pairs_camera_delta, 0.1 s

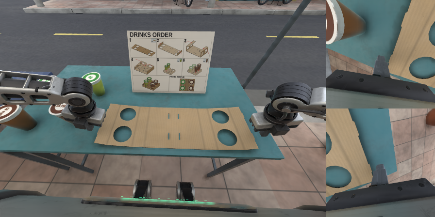R 390 95 438, 34 59 73, 94 -18 -29, 0. L -293 76 453, -34 57 75, 94 24 24, 0. Base. Head 2 52. Camera 462, 0 -62 -79

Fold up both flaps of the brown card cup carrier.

R: position x=+2 y=+7 z=+8 rotation rx=+0.0 ry=-1.4 rz=+1.0 | L: position x=-3 y=+7 z=+8 rotation rx=+0.1 ry=+1.1 rz=-0.8 | base forward=+0 left=+0 turn_left=+0.0
